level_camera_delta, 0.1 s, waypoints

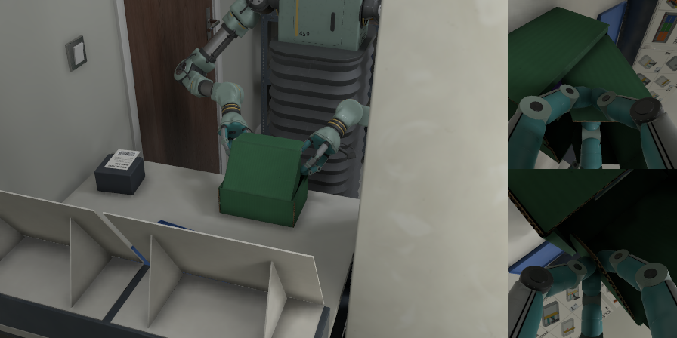R -63 921 1520, 9 44 -89, 29 -87 -40, 1, tips 0 -5 146, 12 5 148, -6 3 146. L 136 921 1451, -62 44 -65, 30 -63 -72, 1, tips 0 5 146, 6 -4 145, -11 -8 147. Base. Camera 1051, 0 54 84, 100 1 0

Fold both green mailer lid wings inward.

R501510504497495502508t500515491i477489484m518490487 L501511503496506500505t500485491i483510488m519513487 B500500500
